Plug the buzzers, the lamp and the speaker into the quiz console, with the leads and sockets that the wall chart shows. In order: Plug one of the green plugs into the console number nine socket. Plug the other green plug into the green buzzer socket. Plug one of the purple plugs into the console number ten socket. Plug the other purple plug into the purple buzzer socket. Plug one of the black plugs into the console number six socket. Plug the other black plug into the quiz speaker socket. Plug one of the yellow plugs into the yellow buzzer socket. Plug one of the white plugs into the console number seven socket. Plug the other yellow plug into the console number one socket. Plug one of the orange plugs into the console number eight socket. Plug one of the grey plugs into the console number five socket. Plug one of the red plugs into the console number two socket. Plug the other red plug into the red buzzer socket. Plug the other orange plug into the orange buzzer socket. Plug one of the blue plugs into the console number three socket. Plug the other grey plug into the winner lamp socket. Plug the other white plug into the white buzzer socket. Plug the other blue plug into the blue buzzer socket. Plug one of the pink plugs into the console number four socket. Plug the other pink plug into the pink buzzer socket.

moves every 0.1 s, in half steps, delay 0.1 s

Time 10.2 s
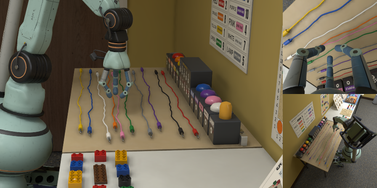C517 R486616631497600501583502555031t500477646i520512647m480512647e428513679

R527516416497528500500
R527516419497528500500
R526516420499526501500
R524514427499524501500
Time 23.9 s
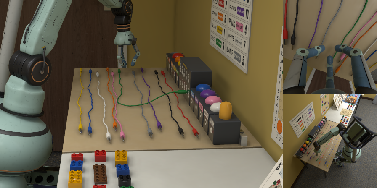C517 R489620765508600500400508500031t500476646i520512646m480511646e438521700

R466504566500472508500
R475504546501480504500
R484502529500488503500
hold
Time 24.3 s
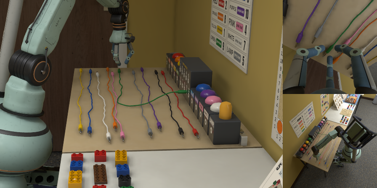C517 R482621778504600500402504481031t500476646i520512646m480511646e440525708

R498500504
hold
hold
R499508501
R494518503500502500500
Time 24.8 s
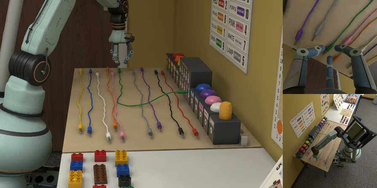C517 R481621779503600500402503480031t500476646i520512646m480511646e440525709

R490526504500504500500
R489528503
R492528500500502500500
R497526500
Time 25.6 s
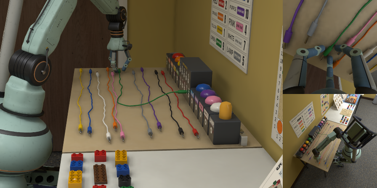C517 R479630779503600500402503483031t500476646i520512646m480511646e441527712

R500500500
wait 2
R500502500
R500504500
R500506500
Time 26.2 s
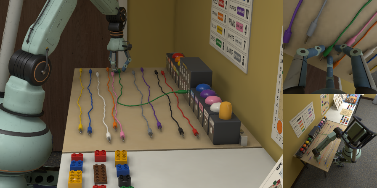C517 R479631779503600500402503483031t500476646i520512646m480511646e441527712

R500506500
R500506500
R500500500
Rm499501501
hold
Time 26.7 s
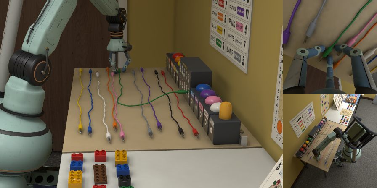C517 R479631779503600500402503483031t500476646i520512646m480511646e441527712

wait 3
R500504500t500504500i496498500m504498500
R500508500
Rt500504500i496498500
Rt500504500i496498500m503498500
Rt500504501m503498501
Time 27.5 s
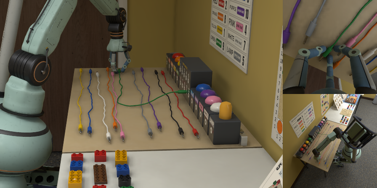C517 R479632779503600500402503483023t500480646i517510646m483510646e441527713

Rt500504501i497498501
Ri497498501m503498501
Rt500502499i500499500m499500500
Rt500513493i486492492m514492492
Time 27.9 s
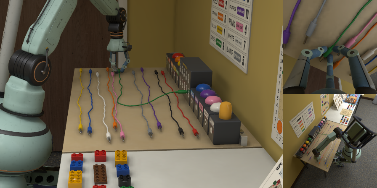C517 R479631779503600500402503483018t500483648i515509647m486509646e441527712

Rt500524485i473484479m527484480
Rt500531479i466480469m534480470
Ri469479471m526481476
Ri472479474m520480480
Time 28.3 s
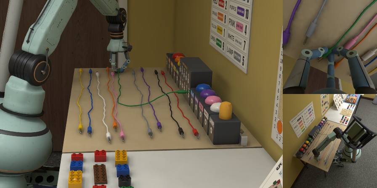C517 R479632779504600500402503483008t500486646i509508644m496508642e441527713

Rt500528481
R500502500i473478474m519479480
R506490494
R512478486500502500500t500529480m518479480
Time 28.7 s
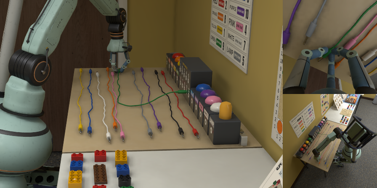C517 R479632779504600500402503483007t500486645i509508644m496508642e441527713

R517464478500512500500t500525484i479480481m513481487
R522458474500522500500t500522487i483482485m508483491
R528458468501530501500
R532460461501536501500t501523486m508483491
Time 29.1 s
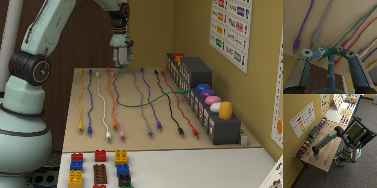C517 R483624774503600500400503494007t500486646i509508644m496507642e440525708

R535466456500538500500
R535474456500536500500
R536482451500536500500t501524485i483481485m507483491
R536488448500536500500
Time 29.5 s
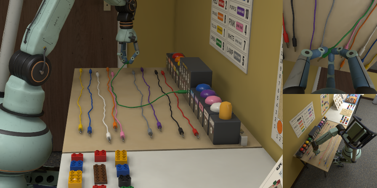C517 R491617765503600500402503521007t500486646i509508644m496507642e440522702

R538492447500536500500t501525484i484481485m506482491
R538496447500536500500
R538496447500538500500t501526484m505482492
R538496447500538500500
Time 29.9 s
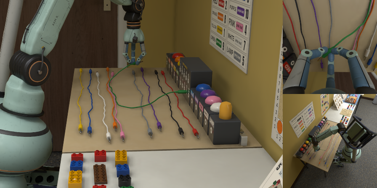C517 R499616753502600500412502547007t500486646i509508644m495507642e440521698

R536496448500536500500
R536496448500534500500t501527483m504482493
R539498449500534500500
R542500449500536500500t501527483i485480486m503482493
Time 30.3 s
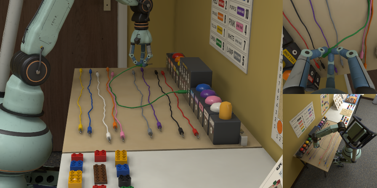C517 R507615742502600500428501569007t500486646i509508644m495507643e441520695

R543506453500538500500t500522488i479485484m517487486
R543512456500536500500
R548518460500536500500
R549522467500536500500
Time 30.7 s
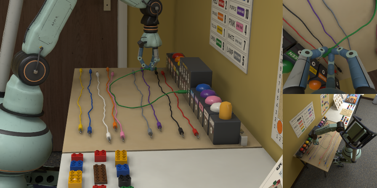C517 R515616733501600500447500585007t500486646i509508644m496507643e445522694

R544526474500530500500
R537526481500524500500
R530522488500514500500
R523518492
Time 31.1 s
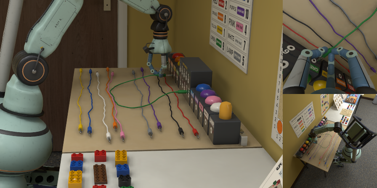C517 R526622727500600500469500595007t500486646i509508644m496507643e452526694

R513510496
R504504499499500499500
hold
hold
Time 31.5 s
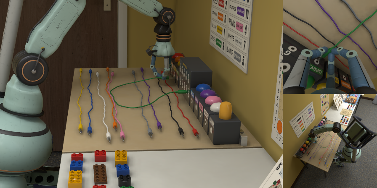C517 R528624726500600500470500595007t500486646i509508644m496507642e455528695

R501502501502496496500
R506504500503494494500
R511502500502496496500
R516500502
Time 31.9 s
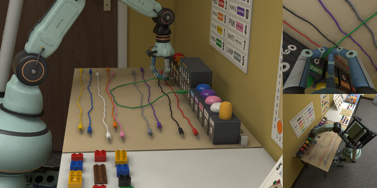C517 R529625726503600501467500595007t500486646i509508644m496507643e454528695

hold
R503500500
hold
hold
R508500500
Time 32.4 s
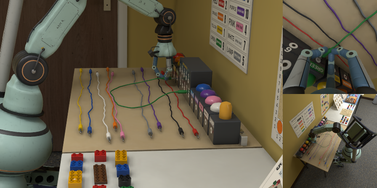C517 R531625726503600501467500594007t500486646i508508644m496507643e455528695

R516500502
R518500502
R518500502500500497500
R520498503502498487500t500525485i476482480m518484483
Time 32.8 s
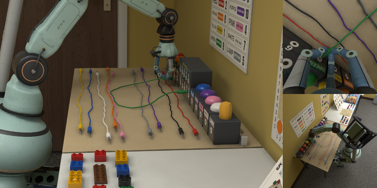C517 R533625727503600501467500595008t500486646i509509644m497508642e457530696

R517500503502498479500t500527482i473481476m521482479
R517498503502500473500t500530480i470479472m523481476
R521498502502500473500
R521500502503500475500m522480476
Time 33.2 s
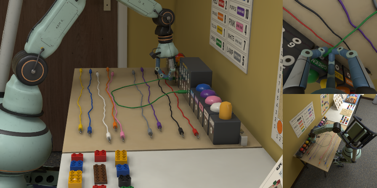C517 R536625727515599501467504594007t500486646i509509644m497508642e454528695

R516500502502498479500i471479473
R506498503500498486500
R499498501502500493500
hold
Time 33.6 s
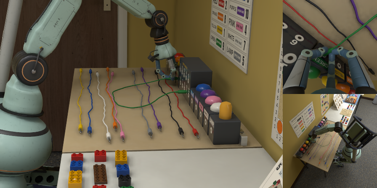C517 R537625727527596502468507594007t500486646i508509644m497508642e450525694

R500498500i472480474m523481475
hold
hold
R499498501500500497500t500516491i484489489m513489489
R499498501500500494500t500499500i499500500m500499500
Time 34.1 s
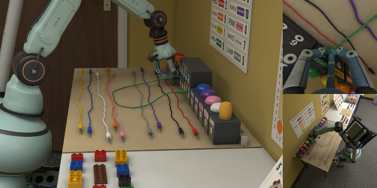C517 R537625727528596503468507595007t500486646i508508643m497508642e450524694

R496498501500500494500t500498500i502501500m498501500
R494500503502500493500t500496500i503502500m496502500
R494502503502498493500t500494499i506503500m491504501
R493498504500498492500t500493500i508502502m489504503
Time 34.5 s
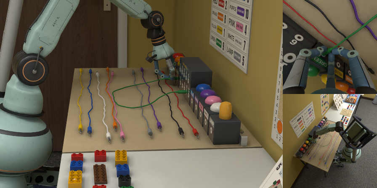C517 R536625727533594503468507595013t500482647i510510644m494509642e448523693

R489488503i508501502m489502503
R484476504499498499500t500498500m492501502
R479470512496490504500i504500501m494500501
R474468522491480505500t500501500m496500501
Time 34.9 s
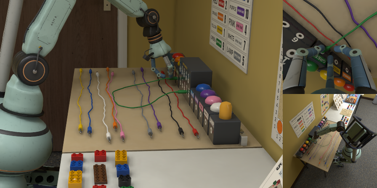C517 R534621728535593504466509594028t500476646i518511646m483511645e444521692

R472476535490472507500
R475484546490468507500
R476494550489468508500
R478500555489468508500
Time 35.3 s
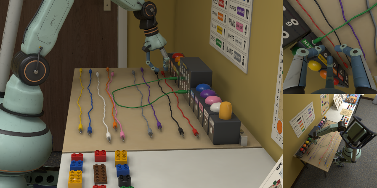C517 R528617736530595503447514584030t500477646i520511646m480511646e442520693

R479504556490468507500
R480504555490466507500
R480504555491466508500
R479506553491468508500
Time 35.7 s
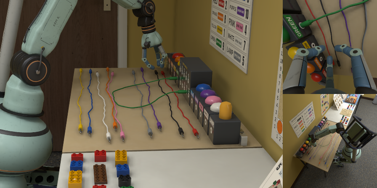C517 R523617748524597502427517567030t500477646i520511646m480511646e444523697

R479506556491466508500
R479506556493466507500
R480506555494466508500
R482506553494466508500
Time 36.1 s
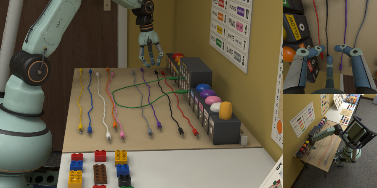C517 R518619760518598501412516545030t500477646i520511646m480511646e447526703

R480506555494468508500
R479506556494466508500
R480504555496466507500
R480506555497466508500
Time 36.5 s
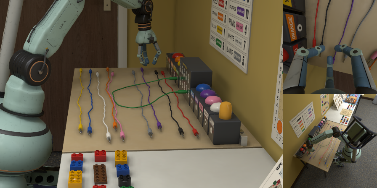C517 R514620770513599500404512524030t500477646i520511646m480511646e450531710

R480506555497466508500
R480506552497468508500
R483504546497470508500
R486504541497474506500
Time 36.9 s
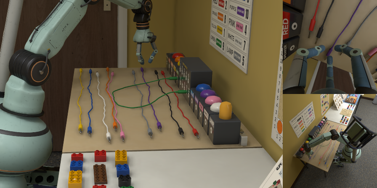C517 R509621783506600500400506496030t500477646i520511646m480511646e452537717

R491504528498482504500
R493502518500490503500
R497500508501496501500
hold
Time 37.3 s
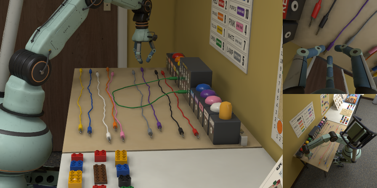C517 R507621789503600499401503484030t500477646i520511646m480511646e453541722

hold
R499510496
R496522496500498500500
R493532496
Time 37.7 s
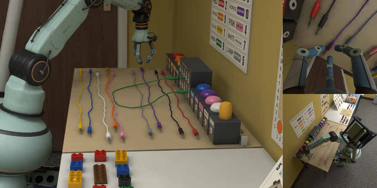C517 R507623789503600499401503484030t500477646i520511646m480511646e453541722

R493536496500498500500
R496534496
R499530499
R500522500
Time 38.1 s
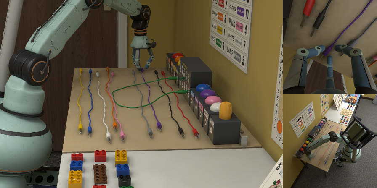C517 R506630788503600499402503482030t500477646i520511646m480511646e453541722

R501514501
hold
hold
Rt500505500i497499501m502499501
hold
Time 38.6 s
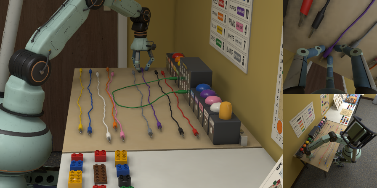C517 R506632788503600500402503482030t500477646i520511646m480511645e454542723

hold
Rt500505500i496498500m503498501
Ri496498500
Rt500505500i496498500m503498500
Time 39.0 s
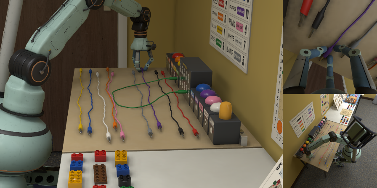C517 R506631788503600500402503482024t500482646i518510646m482510646e454542723

Rt500499500i496498500m503498500
Rt500501500i499499500m500499500
Rt500512494i486491492m514492493
Rt500524486i474484481m526485482
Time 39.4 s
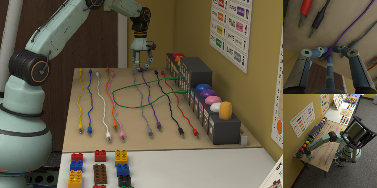C517 R506631788503600500402503482019t500484647i514509646m484509646e454542723

Rt500531479i467480471m533480472
Ri471480474m525482478
Rt500529481i472480474m523481478
hold
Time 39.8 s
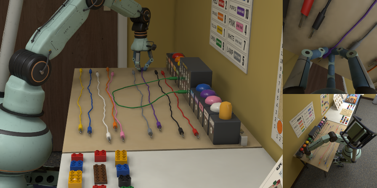C517 R506632788504600500402504482007t500487645i508508643m496508641e454542723

hold
R499492490
R502476479
R506452466500510500500t500526483i474481477m520482480
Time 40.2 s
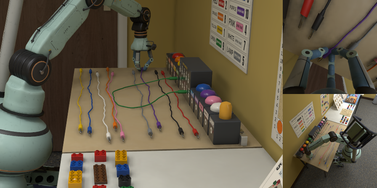C517 R506631787503600499402503482007t500487645i508508643m496508642e454542722

R511432456501520501500t500521488i480485485m514486487
R512422447501526501500i481485485m514486488
R514420434501532501500
R514434420499534501500t500524486i477483482m517484485
